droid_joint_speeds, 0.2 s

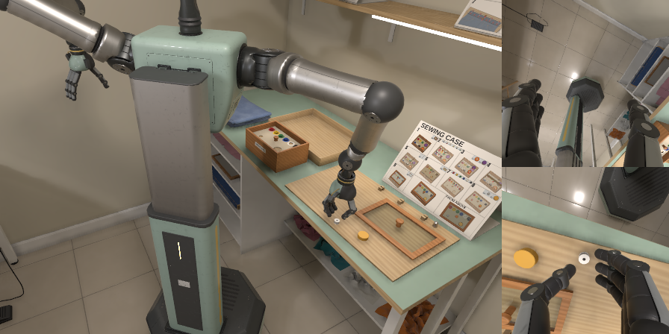R joints 81 121 -135 120 -39 -19 11, 100 -514 56, 1 1 -100, 40 92 1, 29, tips 0 -24 144, 23 23 147, 0 23 146, -23 22 146. L joints 43 138 -52 135 -66 24 -101, 197 526 370, 1 0 -100, 90 -43 1, 126, tips 0 76 145, 23 -74 147, 0 -74 147, -23 -74 147. Torso joints 860. Base. Camera -931 -437 917, 80 20 -56, 26 -97 2

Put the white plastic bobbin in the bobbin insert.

[0.13, -0.20, -0.36, -0.19, 0.28, -0.01, -0.03, 0.77, 0.000, 0.000, 0.000, 0.000, 0.000, 0.000, 0.000, 0.000, 0.000, 0.000, 0.000, 0.000, 0.00, 0.00, -0.01, 0.00, 0.00, 0.00, 0.00, 0.00, 0.000, 0.000, 0.000, 0.000, 0.000, 0.000, 0.000, 0.000, 0.000, 0.000, 0.000, 0.000, 0.000, 0.000, 0.000, 0.00]
